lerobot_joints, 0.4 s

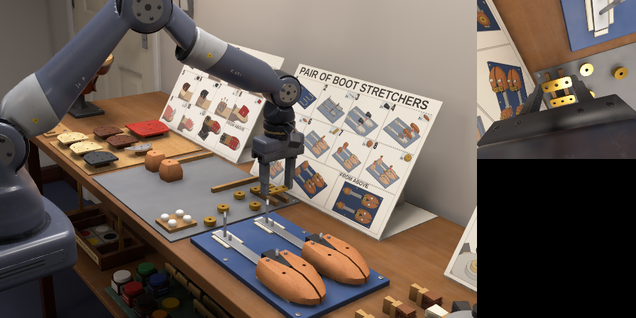R joints 18 55 62 0 63 75, 597 -179 38, 0 0 -100, -100 6 0, 57. Torso joints 456. Base. Camera -248 -1079 577, 59 72 -36, 78 -63 2
{"j1.pos": 18.4, "j2.pos": 54.6, "j3.pos": 62.4, "j4.pos": -0.1, "j5.pos": 62.8, "j6.pos": 75.1, "grip.pos": 52, "t1.pos": 455.9, "forward.pos": 0.0, "left.pos": 0.0, "turn_left.pos": 0.0}

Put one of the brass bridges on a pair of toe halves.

{"j1.pos": 25.9, "j2.pos": 51.7, "j3.pos": 62.1, "j4.pos": -0.1, "j5.pos": 66.2, "j6.pos": 67.6, "grip.pos": 43, "t1.pos": 455.9, "forward.pos": 0.0, "left.pos": 0.0, "turn_left.pos": 0.0}
